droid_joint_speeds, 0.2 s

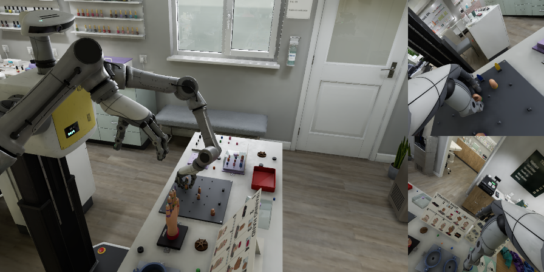R joints 70 75 -25 117 -100 102 -128, 514 -259 573, 0 0 -100, 100 0 0, 104, tips 9 -10 133, 25 112 135, 7 113 135, -11 113 131. L joints 70 43 -124 70 -49 64 23, 462 272 20, 0 0 -100, 100 9 0, 23, tips 15 -31 134, 26 -70 135, 7 -70 135, -11 -44 71. Torso joints 884. Base. Camera 811 -812 951, -20 85 -49, 97 24 1

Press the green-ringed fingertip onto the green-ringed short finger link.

[0.00, 0.00, 0.00, 0.00, 0.00, 0.00, 0.00, 0.00, 0.000, 0.000, 0.000, 0.000, 0.000, 0.000, 0.000, 0.000, 0.000, 0.000, 0.000, 0.000, 0.00, 0.00, 0.00, 0.00, 0.00, 0.00, 0.00, 0.85, 0.006, -0.026, 0.000, 0.000, 0.026, 0.000, 0.000, 0.023, 0.001, 0.000, 0.000, 0.000, 0.000, 0.000, 0.000, 0.00]
